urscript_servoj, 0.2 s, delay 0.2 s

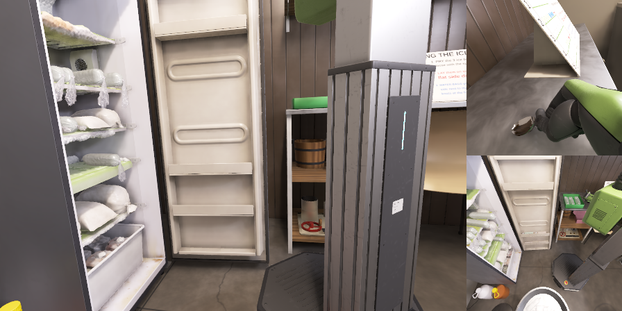R joints 4 49 81 -80 149, 437 -644 896, 56 -40 -72, -68 -72 -13, 0, tips 31 59 109, 18 45 120, 4 34 79, -11 38 60. Torso joints 752. Base. Camera -484 629 882, 86 -47 -19, -49 -87 -5
servoj([0.0614, 0.8533, 1.4069, -1.4046, 2.6007])
rq_move(255)
set_thumb([0.031, 0.059, 0.109])
set_index([0.018, 0.045, 0.120])
set_middle([0.004, 0.034, 0.079])
set_ring([-0.011, 0.038, 0.060])
set_torso([0.752])
set_base([0.000, 0.000, 0.0000])

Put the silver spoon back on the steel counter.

servoj([0.0881, 0.8396, 1.3730, -1.4102, 2.5437])
set_thumb([0.023, 0.055, 0.113])
set_index([0.019, 0.041, 0.118])
set_middle([0.004, 0.034, 0.076])
set_ring([-0.010, 0.038, 0.060])
set_base([0.000, 0.000, -0.0004])
